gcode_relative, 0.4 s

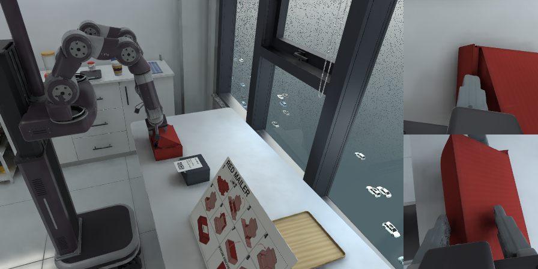R 412 -25 130, 14 58 -81, 99 -3 15, 62. L 462 120 80, 35 -39 -85, -14 -92 36, 0. Base. Camera 226 -1199 838, 29 80 -53, 94 -33 1

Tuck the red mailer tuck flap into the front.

T1 G91 G1 X-19.5 Y0.5 Z-23.5 A-0.7 B-6.2 C0.2 S51.6
T2 G91 G1 X-0.1 Y0.1 Z-0.9
